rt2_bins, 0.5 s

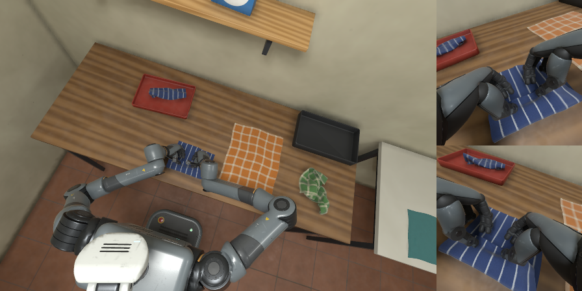R 484 -13 28, -24 36 -90, 97 4 -24, 22, tips 17 28 123, 25 66 124, 6 66 125, -13 40 66. L 476 58 31, -23 -38 -90, -97 1 25, 23, tips 17 -27 123, 25 -67 125, 6 -66 124, -13 -40 66. Base. Camera 201 -104 1146, 35 0 -94, 30 -95 11

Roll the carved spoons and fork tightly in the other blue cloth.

0 130 128 131 130 101 126 194 128 128 128 128 128 128 128 128 128 128 128 128 130 128 131 127 101 128 194 128 128 128 128 128 128 128 128 128 128 128 128 128 128 128
